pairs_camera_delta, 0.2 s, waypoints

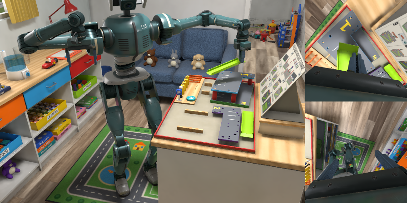R -338 -187 1373, 2 89 46, -97 12 -19, 110. L 532 -248 1694, 11 88 47, 30 42 -86, 3. Base. Camera 800, -3 -89 -46

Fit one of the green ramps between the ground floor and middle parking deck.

R: position x=+0 y=+0 z=+0 | L: position x=+28 y=-8 z=+0 rotation rx=+0.4 ry=-12.3 rz=-7.9 grip=-3 | base forward=+0 left=+0 turn_left=+0.0
